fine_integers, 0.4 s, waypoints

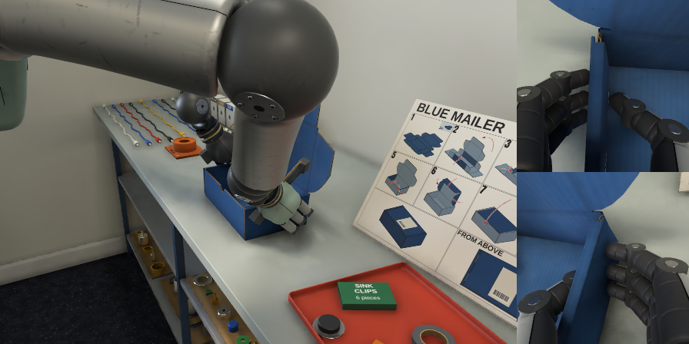R 568 -114 841, 62 45 -64, 32 -89 -32, 7, tips 0 -14 144, 23 12 145, 0 11 144, -23 10 144. L 567 107 835, 53 -3 -85, -3 -100 2, 18, tips 0 16 143, 23 -20 146, 0 -20 145, -23 -20 145. Base. Camera 142 -783 1265, 43 82 -39, 89 -46 0
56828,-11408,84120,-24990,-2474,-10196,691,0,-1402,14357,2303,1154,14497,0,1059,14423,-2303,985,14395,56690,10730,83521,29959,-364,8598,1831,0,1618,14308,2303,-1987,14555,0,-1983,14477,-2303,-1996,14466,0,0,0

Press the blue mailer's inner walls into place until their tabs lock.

56703,-11170,84058,-24703,-2660,-10204,24,0,934,12999,2303,-197,13970,0,-59,14030,-2303,225,14197,56835,10479,83302,31690,380,7961,2194,0,1553,14508,2303,-2187,14655,0,-2383,14677,-2303,-2396,14666,-2,2,1
